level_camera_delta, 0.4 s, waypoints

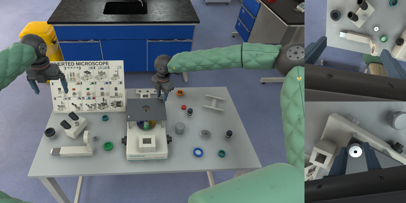R 64 776 810, 1 100 0, 71 -1 -70, 33. L -417 611 671, 0 100 0, 100 0 6, 110. Camera 950, 1 71 71, 100 -2 0

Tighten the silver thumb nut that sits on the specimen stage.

R500500500500400501500 L500500500500500500500
